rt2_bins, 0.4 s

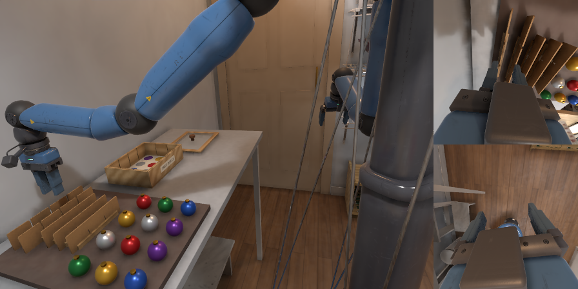R 412 -432 81, 29 -19 -94, -54 -84 0, 94. L 450 686 119, 0 0 -100, -70 -72 1, 34. Base. Camera -371 536 477, 84 -40 -37, -46 -88 -9

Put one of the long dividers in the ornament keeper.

0 128 128 128 128 128 128 0 125 143 123 129 128 119 162 128 128 128
